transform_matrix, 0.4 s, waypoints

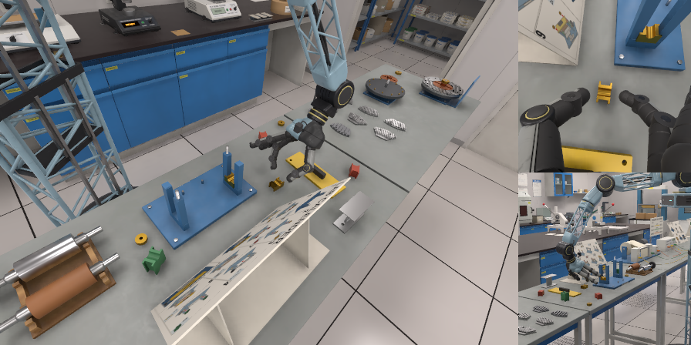R 711 15 70, -34 -49 -80, -84 54 3, 46, tips 0 -35 175, 30 125 157, 0 34 178, -30 125 157. Camera 700 -562 626, -8 70 -71, 97 20 9
matrix: -0.413 -0.844 -0.343 0.711 -0.684 0.536 -0.495 0.015 0.601 0.030 -0.799 0.070; gripper: 0.046; thumb: 0.000 -0.035 0.175; index: 0.030 0.125 0.157; middle: 0.000 0.034 0.178; ring: -0.030 0.125 0.157

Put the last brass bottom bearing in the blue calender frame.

matrix: -0.404 -0.852 -0.334 0.712 -0.692 0.523 -0.498 0.015 0.599 0.030 -0.800 0.048; gripper: 0.034; thumb: 0.000 -0.030 0.174; index: 0.030 0.124 0.158; middle: 0.000 0.024 0.176; ring: -0.030 0.123 0.159
